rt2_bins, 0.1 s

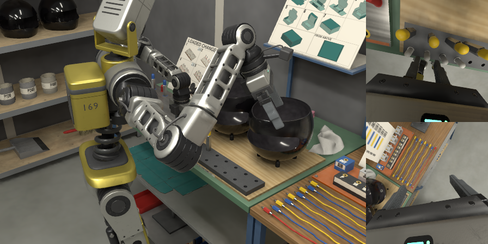R 337 -475 486, 43 -25 -87, -50 -86 0, 110. L 318 197 105, 0 0 -100, 29 -96 0, 36. Base. Camera -184 -1278 954, 29 84 -47, 94 -33 -2

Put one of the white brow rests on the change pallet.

0 128 128 128 128 128 128 0 128 128 119 128 128 128 172 128 128 128
